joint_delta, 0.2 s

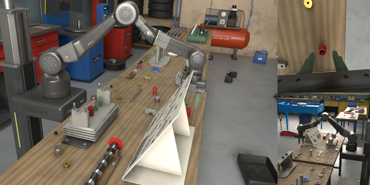R joints -11 62 47 0 71 101, 741 71 888, 0 1 -100, 100 1 0, 44. Torso joints 445. Base. Camera 797 -1052 1400, -25 88 -40, 96 29 5

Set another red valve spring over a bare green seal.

R500501508500491500500 B500500500
